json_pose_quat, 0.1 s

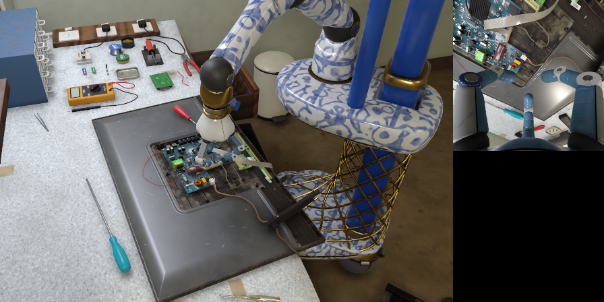R 190 573 900, 5 -4 -100, -82 56 -6, 45, tips 0 -30 133, 26 15 133, -26 15 133. Camera -225 1312 1634, 35 -68 -64, -88 -47 1
{"arm": {"position": [0.190, 0.573, 0.900], "rotation": [0.012, -0.466, 0.884, -0.028], "gripper": 0.045, "thumb": [0.000, -0.030, 0.133], "index": [0.026, 0.015, 0.133], "middle": [-0.026, 0.015, 0.133]}}

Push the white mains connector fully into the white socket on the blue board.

{"arm": {"position": [0.190, 0.573, 0.915], "rotation": [0.010, -0.466, 0.884, -0.030], "index": [0.026, 0.016, 0.133], "middle": [-0.026, 0.016, 0.133]}}
